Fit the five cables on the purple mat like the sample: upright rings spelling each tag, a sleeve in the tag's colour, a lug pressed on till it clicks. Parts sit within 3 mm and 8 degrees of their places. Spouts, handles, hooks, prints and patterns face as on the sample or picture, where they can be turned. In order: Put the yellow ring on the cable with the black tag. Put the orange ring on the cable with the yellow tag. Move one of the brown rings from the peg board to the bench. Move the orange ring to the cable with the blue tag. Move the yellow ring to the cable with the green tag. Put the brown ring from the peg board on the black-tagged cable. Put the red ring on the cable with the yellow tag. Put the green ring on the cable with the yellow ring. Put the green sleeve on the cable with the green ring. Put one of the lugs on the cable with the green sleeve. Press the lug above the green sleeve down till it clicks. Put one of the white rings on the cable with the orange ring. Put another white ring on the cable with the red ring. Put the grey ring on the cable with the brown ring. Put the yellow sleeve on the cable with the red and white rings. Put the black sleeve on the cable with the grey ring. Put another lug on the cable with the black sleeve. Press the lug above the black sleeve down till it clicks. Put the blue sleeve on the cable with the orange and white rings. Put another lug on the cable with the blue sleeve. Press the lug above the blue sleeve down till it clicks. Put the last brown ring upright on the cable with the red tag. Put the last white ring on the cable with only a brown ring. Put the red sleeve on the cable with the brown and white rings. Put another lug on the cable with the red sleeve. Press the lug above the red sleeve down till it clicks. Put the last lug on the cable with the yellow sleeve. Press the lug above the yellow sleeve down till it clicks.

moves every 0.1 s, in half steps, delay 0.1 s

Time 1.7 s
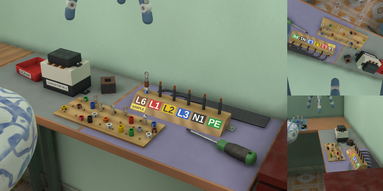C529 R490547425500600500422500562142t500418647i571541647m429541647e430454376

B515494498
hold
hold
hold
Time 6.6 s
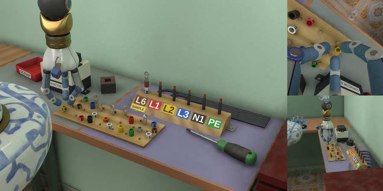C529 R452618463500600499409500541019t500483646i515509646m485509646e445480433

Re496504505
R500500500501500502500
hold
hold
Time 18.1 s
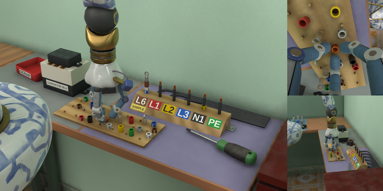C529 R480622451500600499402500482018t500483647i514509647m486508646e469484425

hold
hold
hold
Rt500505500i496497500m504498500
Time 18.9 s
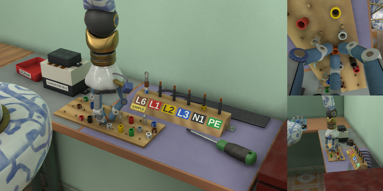C529 R480623451500600500402500482010t500487647i512507647m488507647e469485426

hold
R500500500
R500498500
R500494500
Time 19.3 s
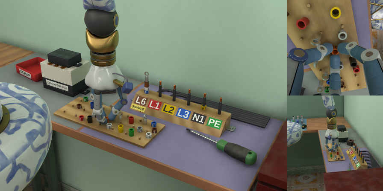C529 R480623451500600500402500482010t500487647i511507647m488507646e469485425

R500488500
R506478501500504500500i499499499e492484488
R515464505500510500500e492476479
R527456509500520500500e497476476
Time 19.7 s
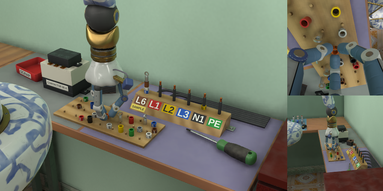C529 R481620451500600500401500483011t500487646i511507647m488507646e469483424

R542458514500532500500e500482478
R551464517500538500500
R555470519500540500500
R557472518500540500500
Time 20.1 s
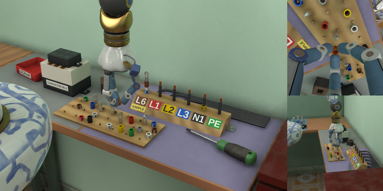C529 R490612454500600500400500506011t500487646i512507646m488507646e469479420

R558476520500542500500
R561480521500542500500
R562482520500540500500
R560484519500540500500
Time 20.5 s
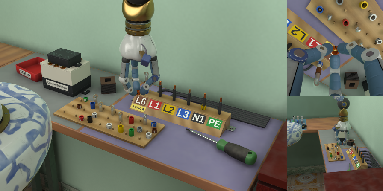C529 R502607459499600500406499535011t500487646i512507646m488507646e471480419

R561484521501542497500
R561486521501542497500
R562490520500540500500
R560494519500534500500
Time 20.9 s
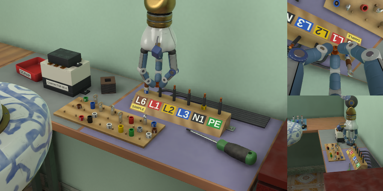C529 R514604463500600500421500561011t500487646i512507646m488507646e474484421

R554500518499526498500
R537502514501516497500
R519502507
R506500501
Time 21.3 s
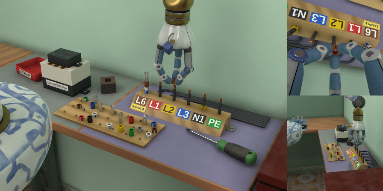C529 R524603466500600500432500573011t500487646i512507646m488507646e477490424

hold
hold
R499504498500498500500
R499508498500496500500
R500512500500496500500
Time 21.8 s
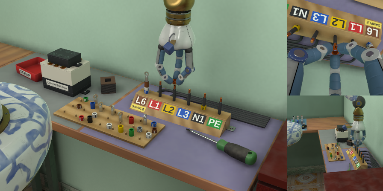C529 R524604466500600500432500573011t500487646i512507646m488507646e478490424

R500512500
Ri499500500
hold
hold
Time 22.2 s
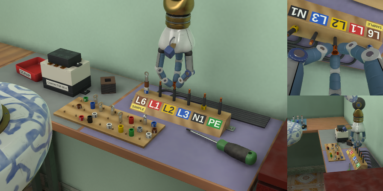C529 R524606466500600500431500572010t500487646i511507646m488507646e478491424

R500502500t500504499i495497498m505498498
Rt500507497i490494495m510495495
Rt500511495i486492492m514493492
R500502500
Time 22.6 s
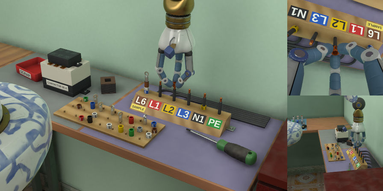C529 R524606466500600500431500572009t500488646i511506646m489506646e478491424

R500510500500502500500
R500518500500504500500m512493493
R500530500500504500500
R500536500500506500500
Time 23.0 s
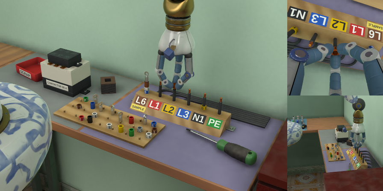C529 R524607466500600500431500573007t500489646i510506646m490506645e479492425

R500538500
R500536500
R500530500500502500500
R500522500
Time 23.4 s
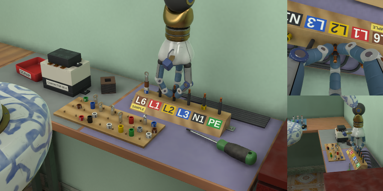C529 R524614466500600500433500575007t500489646i510506646m490506645e481496426

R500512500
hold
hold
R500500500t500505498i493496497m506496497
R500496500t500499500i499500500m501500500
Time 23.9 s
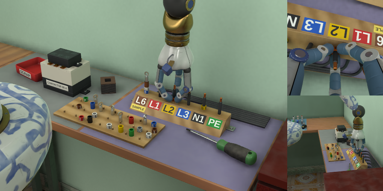C529 R524617466500600500434500575007t500489646i510506646m490506645e481498427

Ri501500500m499500500
Rt500499500i501501500m499501500
Rt500498499i502501499m498501499
hold
Rt500498500
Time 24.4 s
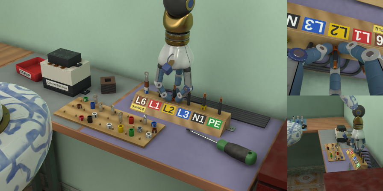C529 R524616466500600500434500575012t500486647i512507647m488507646e481497427

R500496500t500498500i502501500m499501500
R500476500m499501501
R500454500t500499500m499501501e484472494
R500438500e479464490
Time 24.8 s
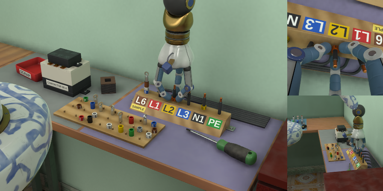C529 R524615466500600500434500575016t500484646i514508646m487508645e481496427

R496436498t500499501m499500501e479462485
R492456484500508500500e482466483
R485482469500516500500
R480504458500526500500
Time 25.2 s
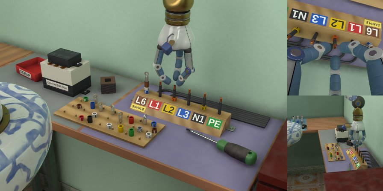C529 R524603465500600500435500576018t500483647i514508646m485509647e476489424

R476516451498532501500
R474524448499536503500
R475528450500538500500
R475530450500538500500
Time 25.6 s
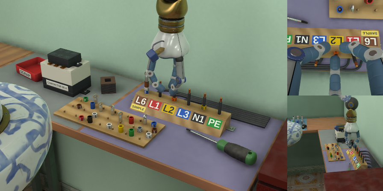C529 R519606455500600500453500588018t500483647i514508646m485509647e474485421

R473532451500538500500
R477534453500536500500
R477534456498534501500
R481534462498528501500
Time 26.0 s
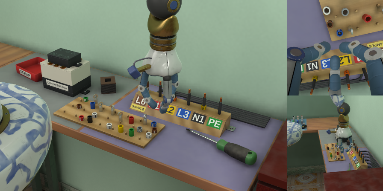C529 R514612445500600501479500598018t500483647i514508646m485509647e474484420

R483530470500520500500
R491520482500510500500
hold
hold
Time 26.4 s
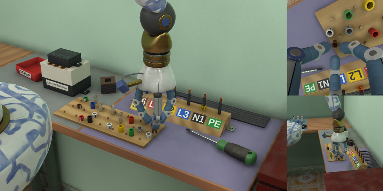C529 R511619439500600500494500600018t500483647i515508646m485509647e476485420

hold
R501506502
R499514503500498500500
R499520503
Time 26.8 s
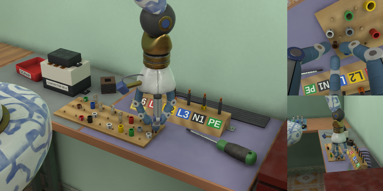C529 R511620439500600500494500600018t500483647i514508646m485509647e476486420

R501518502
R500514500
R500508500
hold
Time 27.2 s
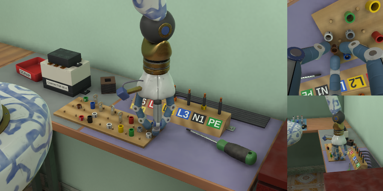C529 R511623439500600500493500600018t500483647i515508646m485509647e478488422

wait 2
Rt500506500i496498501m505497500
hold
Rt500506499i496498500m505497499
Rt500506499i495497499m506497499
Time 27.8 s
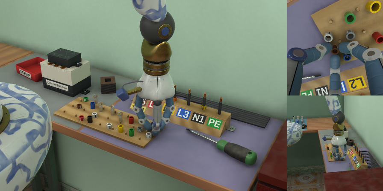C529 R511623439500600500493500600012t500487647i513507647m488507647e478489422

Rt500502499i497498499m502499499
hold
hold
R500498500i498499498
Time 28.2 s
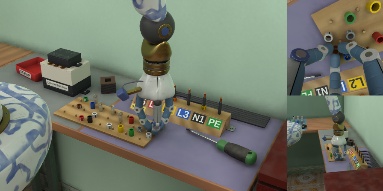C529 R511623439500600500493500600010t500488647i512507648m489507647e478488422

R500494500
R500488500
R499480503500496500500
R500468507500490500500
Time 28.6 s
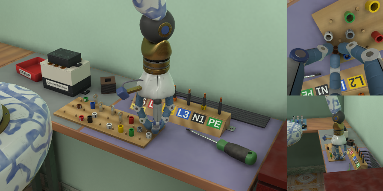C529 R511622440500600500493500600010t500488647i512507647m489507647e478488421

R498464515500480500500
R498464523500470500500
R496470531500464500500
R496472535500462500500
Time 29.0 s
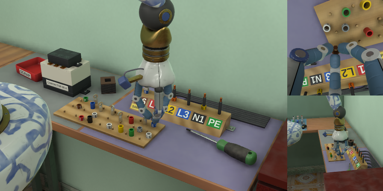C529 R510615442500600500480500598010t500488647i512507647m489507647e475484420

R496476538500462500500e487494509
R496478538500464500500
R496480538500464500500
R496482538500462500500
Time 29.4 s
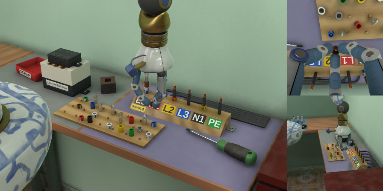C529 R510610450500600500455500589010t500488647i512507647m489507647e472482421

R495484541501462502500
R496484543501462502500
R495486541500462500500
R494488539500464500500
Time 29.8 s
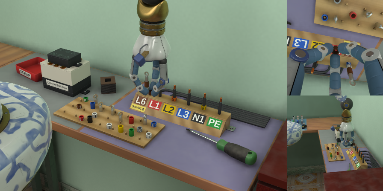C529 R509606458500600500432500573010t500488647i512507647m489507647e471482421

R494488542500464500500
R496488543500462500500
R495490544502462499500
R495492541502464499500
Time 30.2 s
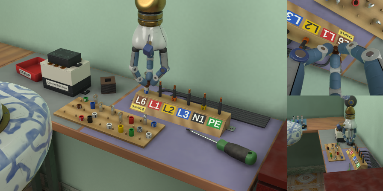C529 R507604467500600500415500553010t500488647i512507647m489507647e471484423

R495496541500468500500
R495502541501476502500
R496506535501486502500
R497502521500494500500
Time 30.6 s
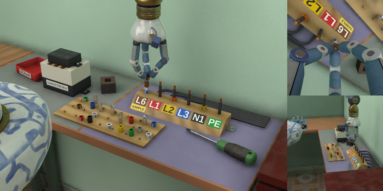C529 R507603474500600500405500532003t500488647i512507647m498501642e472486425

R496504509m490505506
hold
hold
hold
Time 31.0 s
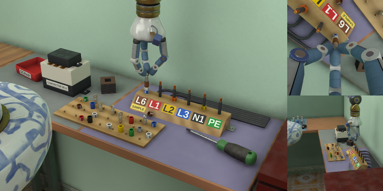C529 R506603477500600499404500529002t500487647i512507646m501500640e472487426

hold
hold
hold
hold
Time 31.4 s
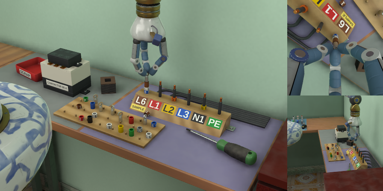C529 R506603477500600499404500529002t500487647i512507646m501500640e472487426

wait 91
R497502502
R497498502t500501499i499499499m489506506
R498490501t500498499i501501500m487507506
R502484499t500496500i503502500m486508506
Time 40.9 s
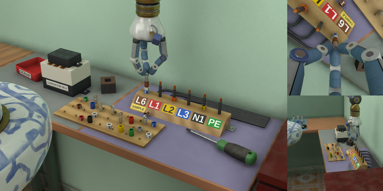C529 R506602477500600499404500529002t500488647i511507646m499501641e472487426

R517488489t500495500
R534494479i503502500
R557508463
R573518454
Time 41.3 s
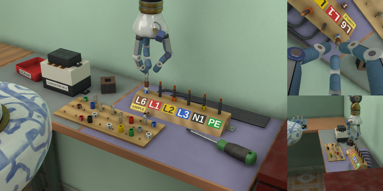C529 R509600475500600500404500529017t500483646i514508646m486508646e473486424

R569522456
R552518467e524516489
R526512481
hold
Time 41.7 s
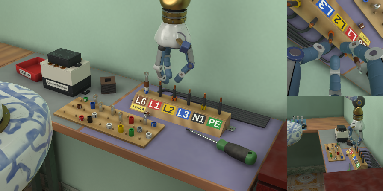C529 R523604467499600500404500529018t500483646i515509646m485508646e481490421

R502500499
hold
R500502500
R500512500500496500500
R500524500500494500500
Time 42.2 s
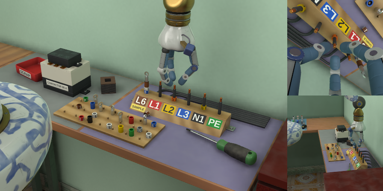C529 R524604466500600500404500529018t500483646i515509646m485508646e481490421

R500536500500494500500
R500540500
R500540500502498499500
R500536500
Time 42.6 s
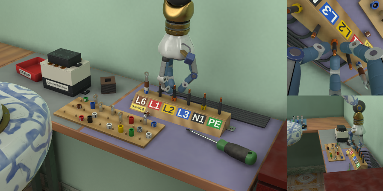C529 R524611466500600499403500526018t500483646i515509646m485508646e483494422

R497528499
R500516500500500500500
R500508500
hold
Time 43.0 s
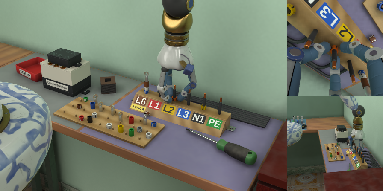C529 R524617467500600500403500526018t500483646i515509646m486508646e485498424

hold
Rt500504500i497498500m503498500
hold
hold
Rt500499500i497498500m503498500
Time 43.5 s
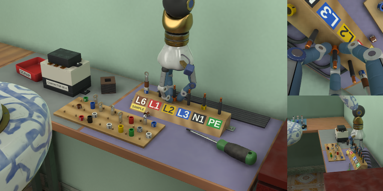C529 R524617466500600500403500526013t500485646i513508646m488507646e485498424

Ri497498500m503498500
Ri501500500m503498500
Rm504498500
Rt500503499i496499498m503499498
Rt500508497i489495495m508496495
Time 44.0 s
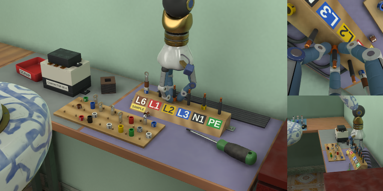C529 R524617467500600500403500526011t500484646i513507646m491505646e485498424

Rt500512494i484491491m513493491
Rt500512494m514492491
Ri486491492
R499500498t500510495
R499496498
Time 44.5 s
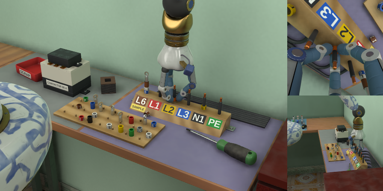C529 R524617466500600500403500526007t500487645i510506645m491505645e485498424

R499490498
R500480500
R500472500
R500468500
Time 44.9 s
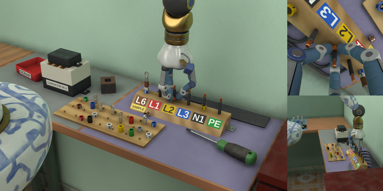C529 R524615466500600500403500526007t500486645i510506646m491505645e484497423

R500466500i487490491
R499470498
R499478498
hold
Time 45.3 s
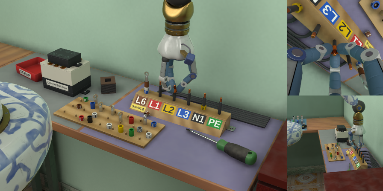C529 R524609466500600500403500526007t500486645i511505646m491505645e483493421

hold
hold
R500492500
R500486500
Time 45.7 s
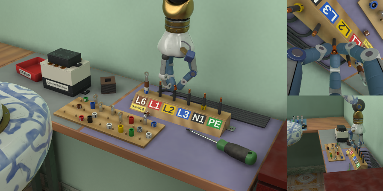C529 R524608466500600500403500526007t500486645i511505646m492505645e483492421

R500484500i485492491m513491492
R500486500
hold
hold
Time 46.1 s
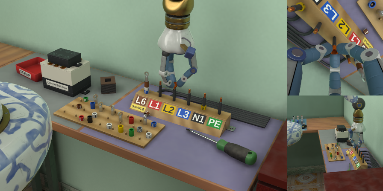C529 R524606466500600500403500526007t500486645i510506646m491504645e482491420

hold
hold
R500496500
R500494500i486490491m513493492
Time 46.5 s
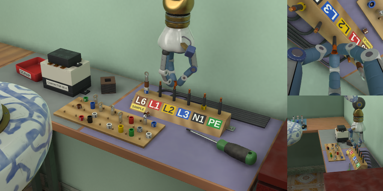C529 R524605466500600500403500526007t500486645i510506646m491504645e482491420

hold
Ri487488491m513495492
hold
hold
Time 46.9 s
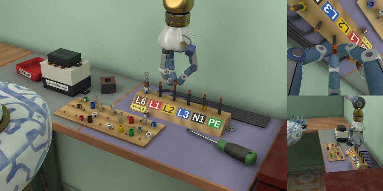C529 R524605466500600500403500526007t500486645i510507646m491503645e482490420

R500494500t500507497i491491494m509497496
R503490498t500505498i493492495m505499498
R520490487t500504498i495494496m503500499
R537494476t500503499i497496498m502500499
